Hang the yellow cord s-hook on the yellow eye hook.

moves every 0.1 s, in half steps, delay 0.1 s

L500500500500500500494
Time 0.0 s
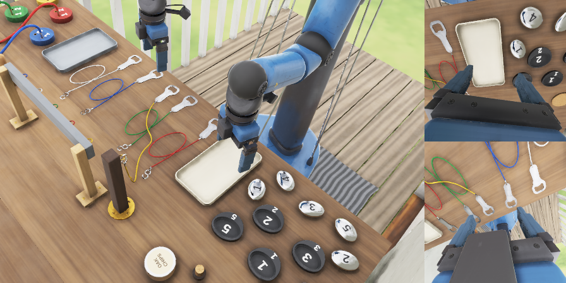C551 R475681471500600500454500589094e523640533 L529681388500600500546500411094e578646447

L500500500497516503500
L499498499492542506488
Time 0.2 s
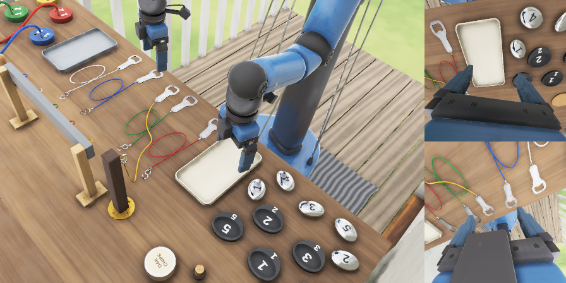C551 R475681471500600500454500589094e523640533 L529681388499600499541500409094e579646447

L497498497486570506500
R501498501 L497500497482590508488
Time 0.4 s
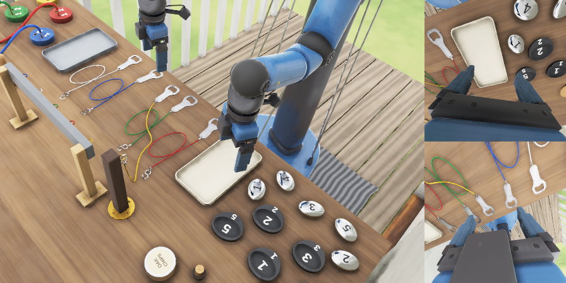C551 R475681471500600500454500589094e523640533 L529681388496600495517496402082e580647449

L497498497478600507500
L498498496472604504494
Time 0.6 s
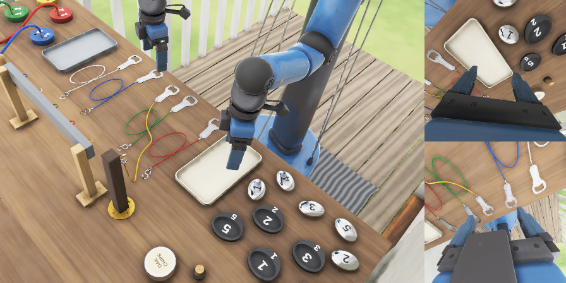C551 R475681471500600500454500589094e523640533 L528681387490599490480488403076e583648452

L497498494467604500500
L496498496466602496494
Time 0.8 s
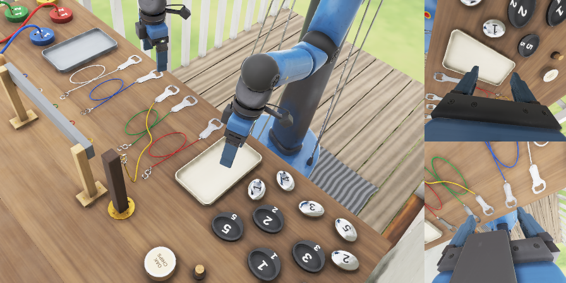C551 R475681471500600500454500589094e523640533 L528681387484597483444477420070e586650455

L496498496463600493500
L497498497460600491494
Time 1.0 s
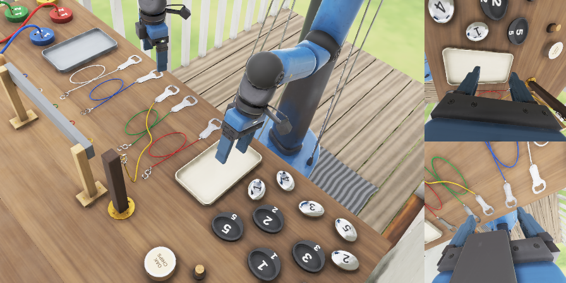C551 R475681471500600500454500589094e523640533 L528680386478595477419469451064e589651459

L497498497457598488500
L497498497454594485494
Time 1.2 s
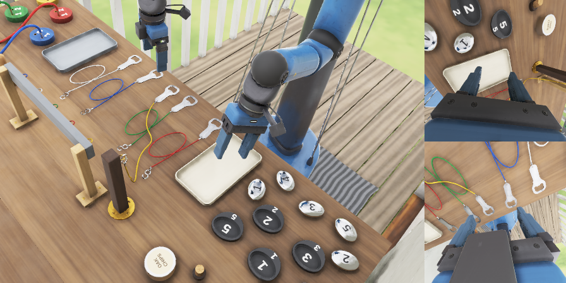C551 R475681471500600500454500589094e523640533 L527680386472592471406468489058e591651462

L497498497455588484500
L497496497458576484494
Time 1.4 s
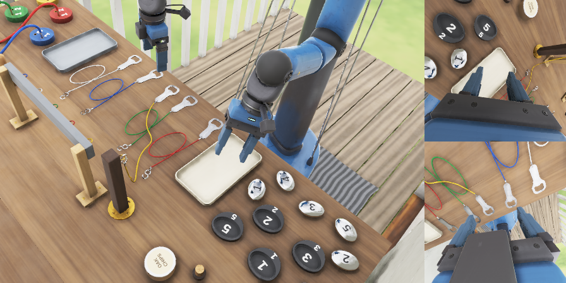C551 R475681471500600500454500589094e523640533 L527680386467588466407475526052e594652465

L480490495463554491500
L456482492472528501494
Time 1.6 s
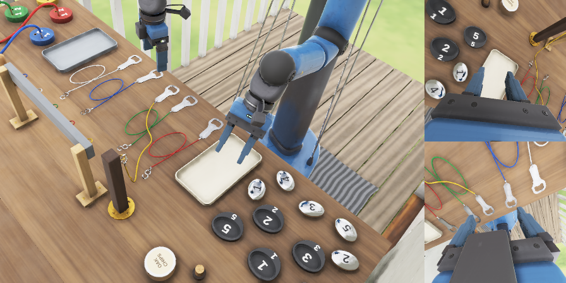C551 R475681471500600500454500589094e523640533 L525679385462584461414484549046e596652468

L433472491474512511500
L416466492472510516495
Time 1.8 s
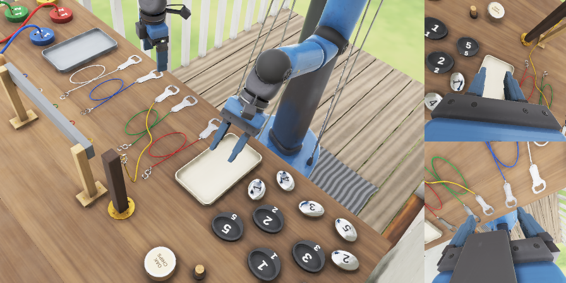C551 R475681471500600500454500589094e523640533 L518676384457578455418486555040e595652467

L408462492471510517500
L406458491470508519494
